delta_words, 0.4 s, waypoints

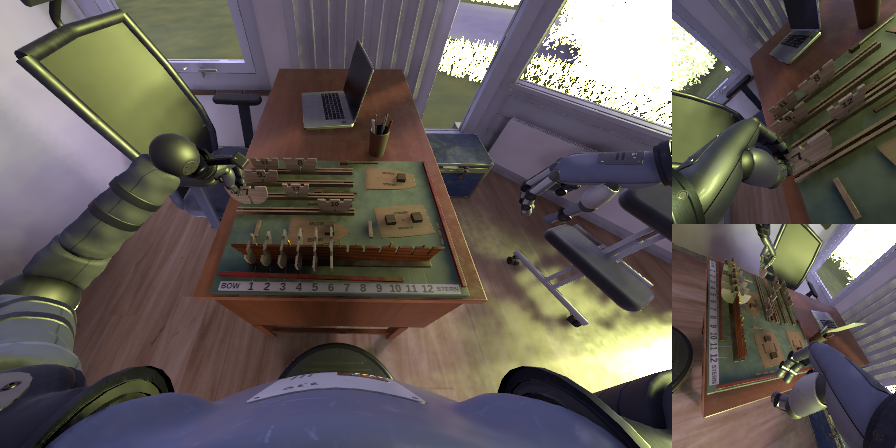R 369 317 250, 0 100 0, -76 0 66, 20, tips 15 29 125, 24 64 125, 6 64 125, -10 40 66, -21 39 60. L -266 448 430, 0 100 0, -1 0 -100, 0, tips 15 -38 124, 24 -53 126, 7 -54 125, -10 -41 60, -21 -39 55. Base. Head 0 54. Camera 568, 0 82 58, 100 0 0

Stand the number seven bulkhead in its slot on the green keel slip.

R right 0 close 1t500500500i500500500m500500500r500500500l500500500 L right 36 up 80 near 16 cw 11 close 1t502487495i498508497m499506497r500499497l500500498 B500500500
